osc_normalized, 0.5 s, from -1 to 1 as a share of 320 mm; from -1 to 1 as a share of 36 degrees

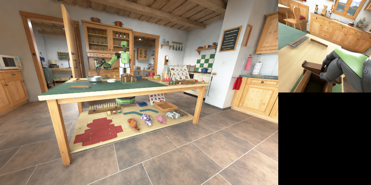R 590 -475 879, 26 9 -96, 21 -98 -4, 15, tips 15 32 124, 23 62 125, 6 63 125, -10 43 56. Base. Camera 2341 -49 988, -95 17 -27, 17 99 2

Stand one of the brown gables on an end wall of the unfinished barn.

[0.001, -0.003, -0.032, -0.010, -0.006, 0.002, 0.99, 0.000, 0.000, 0.000, 0.000, 0.000, 0.000, 0.000, 0.000, 0.000, 0.000, 0.000, 0.000, 0.000, 0.000, 0.000]
